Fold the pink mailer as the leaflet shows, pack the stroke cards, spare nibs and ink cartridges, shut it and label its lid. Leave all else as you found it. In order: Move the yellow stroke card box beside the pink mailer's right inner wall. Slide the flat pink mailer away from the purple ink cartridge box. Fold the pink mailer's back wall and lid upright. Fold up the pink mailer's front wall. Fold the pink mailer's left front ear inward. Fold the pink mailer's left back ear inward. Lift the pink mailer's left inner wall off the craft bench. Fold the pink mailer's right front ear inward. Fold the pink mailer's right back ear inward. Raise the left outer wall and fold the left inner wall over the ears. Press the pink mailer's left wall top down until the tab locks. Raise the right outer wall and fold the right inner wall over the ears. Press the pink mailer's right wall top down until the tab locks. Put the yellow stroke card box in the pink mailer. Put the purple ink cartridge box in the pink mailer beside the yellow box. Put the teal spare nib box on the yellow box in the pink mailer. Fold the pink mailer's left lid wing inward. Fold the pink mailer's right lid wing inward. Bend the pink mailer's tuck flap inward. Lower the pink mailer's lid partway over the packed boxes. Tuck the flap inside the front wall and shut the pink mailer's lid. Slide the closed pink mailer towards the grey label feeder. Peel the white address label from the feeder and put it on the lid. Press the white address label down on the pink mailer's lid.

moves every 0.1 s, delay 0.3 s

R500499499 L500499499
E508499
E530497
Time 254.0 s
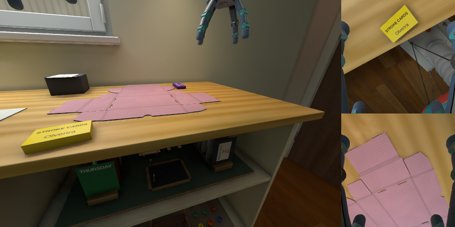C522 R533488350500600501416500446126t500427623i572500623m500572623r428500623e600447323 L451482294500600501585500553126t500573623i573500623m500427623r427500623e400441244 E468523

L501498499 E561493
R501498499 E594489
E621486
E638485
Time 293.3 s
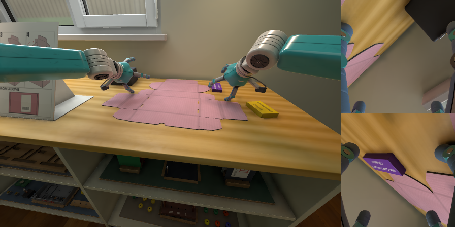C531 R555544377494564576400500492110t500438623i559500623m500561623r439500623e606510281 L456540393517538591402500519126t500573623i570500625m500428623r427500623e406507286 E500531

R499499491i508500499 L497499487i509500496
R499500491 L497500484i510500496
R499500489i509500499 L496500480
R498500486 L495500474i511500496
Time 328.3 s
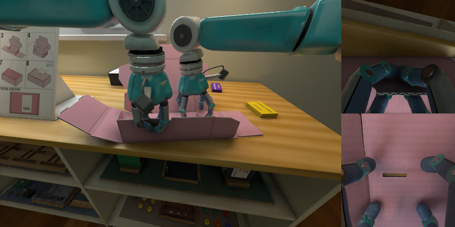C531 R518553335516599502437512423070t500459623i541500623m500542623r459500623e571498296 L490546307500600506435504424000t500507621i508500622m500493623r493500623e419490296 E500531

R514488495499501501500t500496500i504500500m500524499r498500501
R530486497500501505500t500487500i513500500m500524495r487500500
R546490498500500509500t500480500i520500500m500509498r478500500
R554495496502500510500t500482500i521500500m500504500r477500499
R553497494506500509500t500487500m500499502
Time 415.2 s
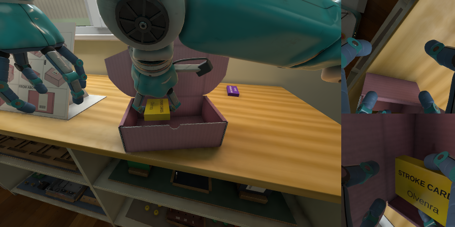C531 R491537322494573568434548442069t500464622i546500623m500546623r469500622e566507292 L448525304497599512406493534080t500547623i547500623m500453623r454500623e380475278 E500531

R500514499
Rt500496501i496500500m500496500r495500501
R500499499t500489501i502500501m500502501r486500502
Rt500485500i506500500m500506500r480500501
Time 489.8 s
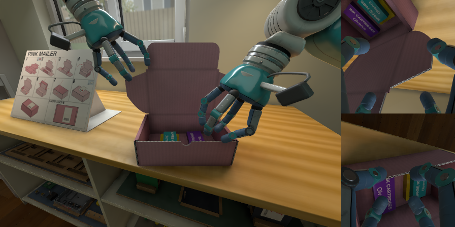C524 R522536305454589499435468569040t500474623i526500623m500527623r473500623e607517277 L474511334545588517413547488085t500550623i549500623m500451623r451500623e391483286 E500524

R498508499t500505500i495500500m500495500r505500500 L500507499
R498504499t500505500i494500500m500494500r505500500 L501507499500499500500
R499503499t500505500i494500500m500494500r505500500 L501507499499499500500
R499503499t500505500i494500500m500494500r505500500 L501507499499498500500
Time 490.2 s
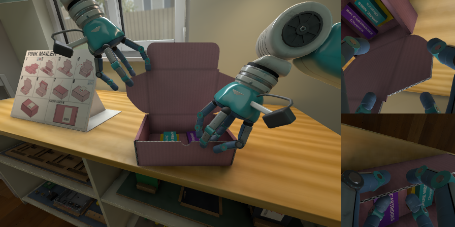C524 R521544305455589499435468569028t500480623i521500623m500521623r479500623e607520275 L474515334545588518413547486085t500550623i549500623m500451623r451500623e391485286 E500524

R499502499t500505500i494500500m500494500r505500500 L501507498
R499502499t500505500i494500500m500494500r506500500 L500507498500499499500
Rt500505500i494500500m500494500r506500500 L500507499500499499500
R499500499t500505500i494500500m500494500r506500500 L501507499500498500500
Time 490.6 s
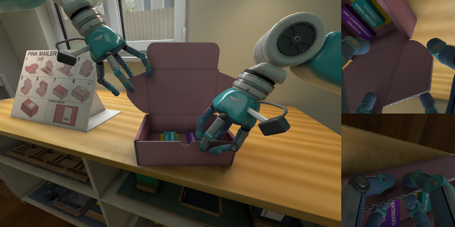C524 R520546305455589499435468569014t500487623i514500624m500514624r485500623e606521275 L474519334544588518413547483085t500550623i549500623m500451623r451500623e391487286 E500524

R499501499t500500499i495500499m500499499r501500499 L501508499
R499502499t500513492i480500487m500480487r519500488 L501507498499497500500
R499507499t500524482i466500470m500465470r534500471 L503503496497489499500
R500511499t500530473i460500454m500459455r540500457 L506499494495480499500e502496502
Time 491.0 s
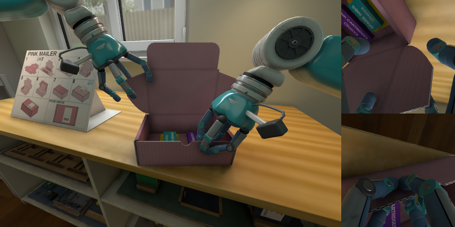C524 R520547305455589499435468569006t500491624i509500625m500510625r489500624e606522275 L474522334545588519414548482085t500550623i549500623m500451623r451500623e391489285 E500524

R500511499t500529474i461500456m500460457r539500459 L507498493494476499500
L508497493493476500500
Rt500528475 L509497492492476500500
L510496492492476500500
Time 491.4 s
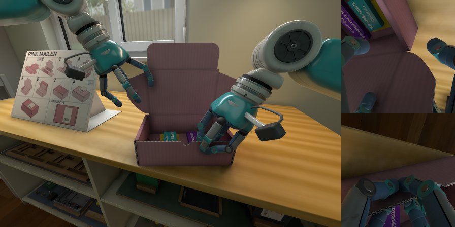C524 R519548306453589500435466568001t500494622i507500623m500508623r492500622e606522274 L476524332541588523421547461085t500550623i549500623m500451623r451500623e392489286 E500524

L511496493492476499500
L513496494491476498500
L514495494489478495500m500498500
L515493495489481490500r504500500
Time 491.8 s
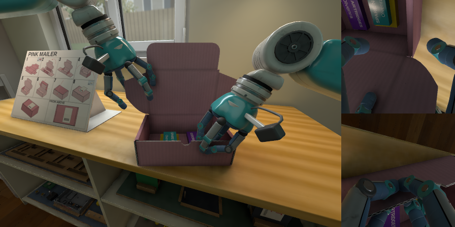C524 R519548306453588500436466568001t500494621i507500623m500508623r492500622e606522274 L480524329534590526438542434085t500550623i549500623m500451623r448500623e396488288 E500524

L515492495489488485500m500497500r505500500
L515491494490497482500m500496500r506500500
L514492494494507481500r507500500
L512494495499514482500m500499500r508500500
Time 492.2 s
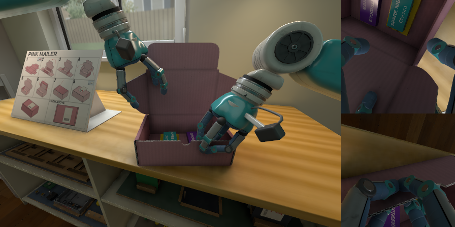C524 R519548306453588500436466568000t500494621i507500623m500508623r492500622e606522274 L487521326535591522470534411084t500550623i549500623m500452623r447500623e401491290 E500524

L509496497504518485500m500501500r508500500
L507498498506520488500
L507499500506518492500r508500500
L505500501506513496500
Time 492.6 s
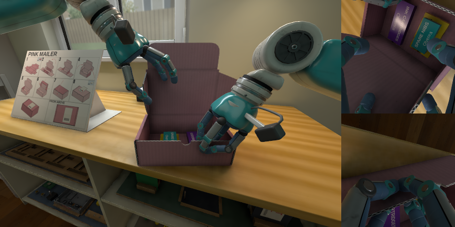C524 R519548306453588500436466568000t500494621i507500623m500508623r492500622e606522274 L493518323560579510467536413087t500550623i549500623m500449623r448500623e398499287 E500524

L495499492504507501500
L485498481502502505500
L485497472501501506500r501500500
R500510498t500522482i467500469m500466470r532500471 L491498468500501507500t500497500i496500500m500504500r507500500
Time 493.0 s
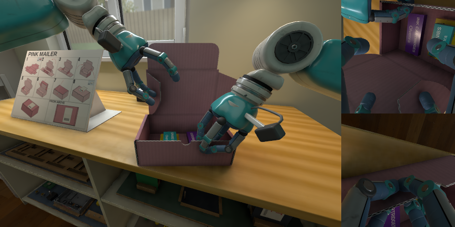C524 R519548306453588500436466568000t500494621i507500623m500508623r492500622e606522274 L495518323569572502453547425086t500550623i549500623m500450623r453500623e399502286 E500524

R500509498t500508495i486500492m500486492r513500492 L494501477500501508500t500489500i488500500m500512500r513500500
R500507498t500499500i501500500m500501500r499500500 L495503488500501508500t500489500i488500500m500512500r512500500
R500506498t500498500i502500500m500502500r498500500 L496505493500501508500t500488500i488500500m500512500r512500500
R501502498t500497500i503500500m500503500r497500500 L497504494500501508500t500488500i488500500m500512500r505500500
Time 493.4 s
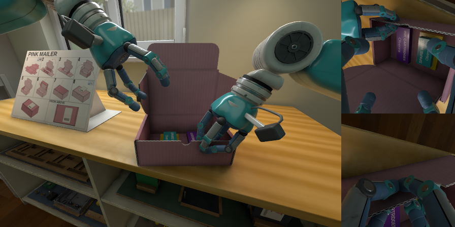C524 R519548306453588500436466568001t500494621i507500623m500508623r492500622e606522274 L490518312563578502447544427085t500549623i549500623m500451623r456500623e393500284 E500524

R503490498t500496500i504500500m500504500r496500500 L498505494500500508500t500489500i489500500m500512500r505500500
R507477499t500486501i515500500m500513500r486500501 L499506495500500507500t500494500i495500500m500505500r503500500
R508468500t500484501i515500500m500515500r485500501 L501507496500500504500t500499500r501500500
R509466500501500499500t500495501i506500500m500505500r495500501 L503510496t500492497i488500496m500512496r512500496
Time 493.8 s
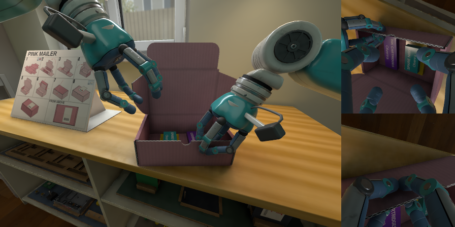C524 R520547305454589499435468569007t500491622i510500623m500511623r489500622e606521275 L487520307551586501441536428051t500532623i532500623m500467623r470500623e395496286 E500524

R516457501504496497500t500494500i507500500m500507500r493500500 L504511498t500498500i498500500m500503500r501500500
R522448501508492495500t500488500i513500500m500513500r487500500 L505510499t500493498i491500497m500509497r509500497
R525446504510489495500t500479500i521500500m500521500r479500500 L505510499500500501500t500503501i504500501m500497501r496500501
R525452509511486495500t500477500i524500500m500524500r477500500 L505510499r496500502
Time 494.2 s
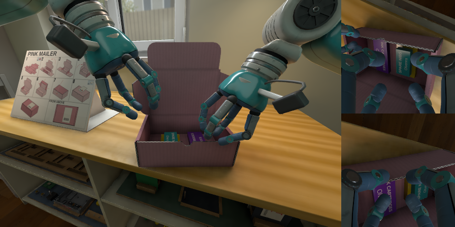C524 R524534305456590500434467568030t500478623i521500623m500522623r478500623e609513279 L488525305547588501439533428035t500525622i524500622m500476622r477500621e396497286 E500524

R523469518514480498500m500517500r483500500 L506510499i505500502
R520485526516475500500t500492500 L506510499
R518494533515475501500 L505510500r499500500
R514496538514479502500 L505510500
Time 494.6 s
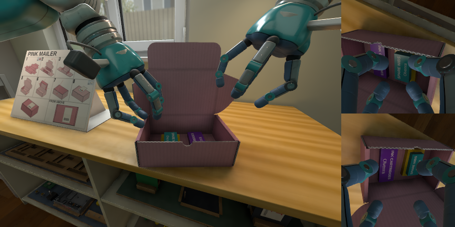C524 R535512309461592507420463548075t500455623i543500623m500544623r457500623e615499281 L490530305546589501439532428037t500526623i526500622m500475622r475500623e398500286 E500524

R508499543510488502500 L505510499500500501500
R503500543506496502500 L505509499
R500500526 L503505500
hold
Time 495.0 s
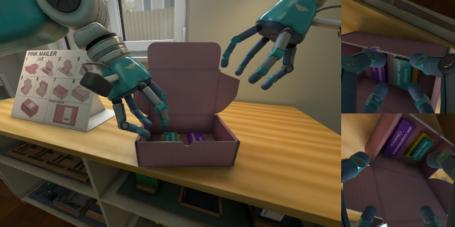C524 R541510325456589512412455510085t500450623i549500623m500549623r451500623e615498281 L493535306546589501439532428039t500527623i527500623m500474623r474500623e400503286 E500524

R500499499
R500499499
R500500499500501500500 L500500499t500496500i496500500m500503500r504500500
R500502499 L504509498i495500500m500504500r505500500
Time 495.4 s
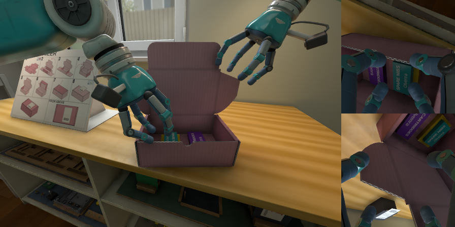C524 R541510334454588515412453507086t500450623i549500623m500549623r450500623e613498283 L494537306545589501439532428039t500527623i527500623m500474623r473500623e401503286 E500524

R500505498500501500500 L508517496t500495500i495500500r505500500
R500507498500502500500 L508518497t500495500i495500500m500504500r505500500
R500507497 L506514497t500495500i495500500m500504500r505500500
R500507497500501500500 L503509498t500495500i495500500m500504500r505500500
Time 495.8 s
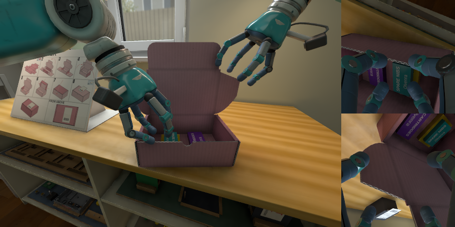C524 R542511335454588515412453508086t500450623i549500623m500549623r450500623e613499282 L495540305545589501439532428033t500523623i524500623m500476623r477500623e403506286 E500524

R500508498499502500500 L502504499t500495500i495500500m500504500r505500500
R500508498 L501502499t500495500i494500500m500504500r505500500
R500507498500501501500 L501502499t500495500i494500500m500504500r505500500
R500507498500501501500 L501503499t500495500i494500500m500504500r506500500
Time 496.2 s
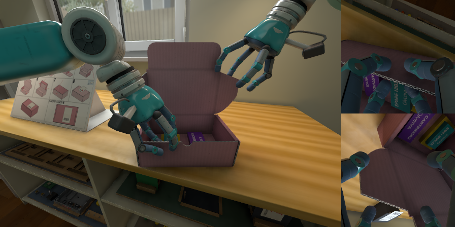C524 R542515334455588516412453511086t500450623i549500623m500549623r450500623e614501281 L497546305545589501439532428023t500517623i518500623m500481623r482500623e404509286 E500524

R500507498500502500500 L501503499t500495500i494500499m500504500r506500499
R500507498 Lt500495500i494500499m500504500r506500499
R500507497500501500500 L501500499t500495500i494500500m500505500r501500500
R500508497499501500500 L501501499t500501500i499500500m500505500
